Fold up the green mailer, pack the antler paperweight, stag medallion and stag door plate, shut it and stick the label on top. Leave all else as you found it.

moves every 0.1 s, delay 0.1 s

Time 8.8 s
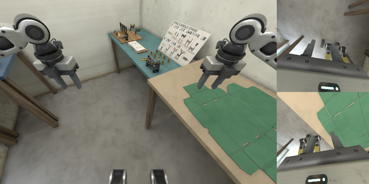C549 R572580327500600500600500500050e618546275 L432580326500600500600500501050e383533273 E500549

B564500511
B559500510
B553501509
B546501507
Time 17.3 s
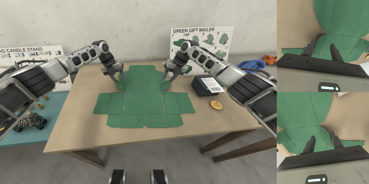C549 R540608369466594500594534502051e580556300 L476609368534594500594466502050e428551303 E500549

R499516501500500490460 L501516501500500510460
R502517501500500492460 L497517501500500508460
R501509500500500498464 L499509500500500502460
L500503500500500499479
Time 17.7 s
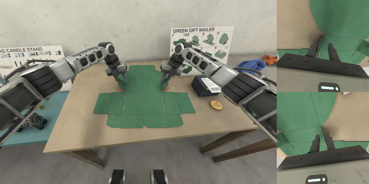C549 R539613369475597500597525502003e577556301 L477613368525597500597475502011e432551304 E500549

R500502500
R500502500 L500500500
hold
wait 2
R496502493 L496500494e487498497
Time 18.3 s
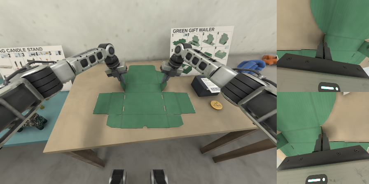C549 R539613369474597500597526502003e577556301 L477614368526597500597474502002e432551304 E500549

R491502486 L492500487
R489502482 L489500483
R489502483 L490500483
R490502483 L490500484
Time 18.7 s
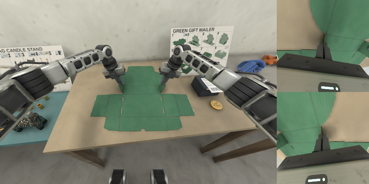C549 R535613363474597500597526502003e581559298 L473614362526597500597474502002e422552301 E500549

R491502483500499502500 L490500484501501498500
R497498483504494512500e526509483 L491497484504506488500
R504494484508488523500 L492493485508513478500
R507491484510480525500 L492491485511521476500
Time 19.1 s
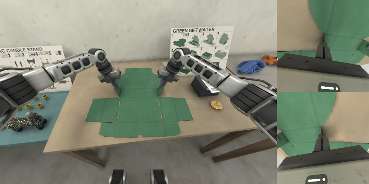C549 R534612356457590503590542510004e592564291 L469612355542590504590458493003e408555292 E500549

R507492485512474520500 L493492484513526480500
R507496486515471514500 L493496485516528486500
R508499486519471510500 L493499486519529490500
R508501487521471506500 L493501488521530494500
